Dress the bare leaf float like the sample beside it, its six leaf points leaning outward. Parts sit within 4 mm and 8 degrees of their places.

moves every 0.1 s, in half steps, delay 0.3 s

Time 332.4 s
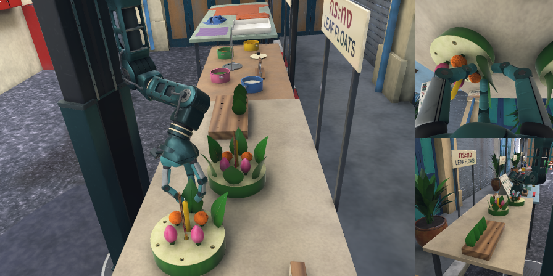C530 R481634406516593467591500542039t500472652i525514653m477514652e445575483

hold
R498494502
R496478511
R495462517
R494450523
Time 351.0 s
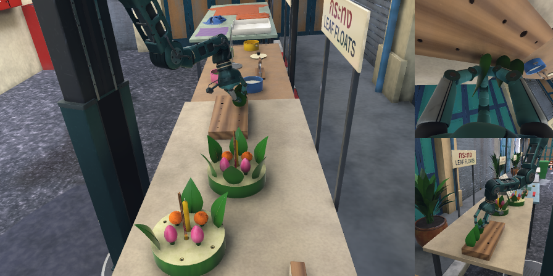C530 R526632560535587535511459591006t500486653i509505651m492505651e464570506

R531476404503498506500i495495497m506495496
R536474385503498506500i495495497m506495496
R537472377505498505500i495495497m505495496
R537472377i495495497m505494497
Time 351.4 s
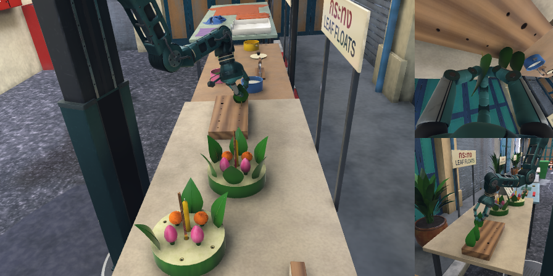C530 R528625553533587536512459590006t500486652i509505651m492505651e464571502

R539474376500500502500t500510495i495494497m505494497
R541476378i496494497m504494497
R539478378500502500500i496494497m504494496
R537478377i496494497m504494496
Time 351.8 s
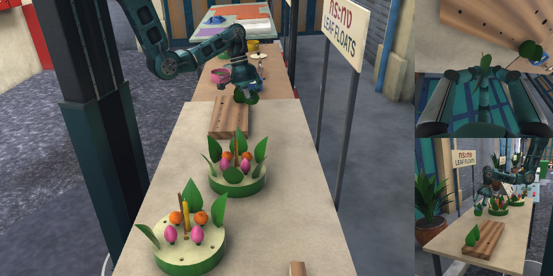C530 R536620527529587539512456589005t500486652i509505651m492505651e463573492

R532480373i496494497m504494497
R526484372500502500500t500511495i496494497m504494497
R518486372i496494497m504494497
R511486369i497494497m504493497
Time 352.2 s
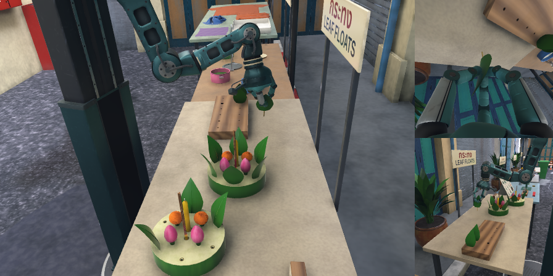C530 R546614498529587540512455589005t500487652i509505651m492505651e468572484

R502486370498502498500i497493497m503493497
R493488369i497493497m503493497
R484490371i497493497m503493497
R476492372498500498500i497493497m503493497
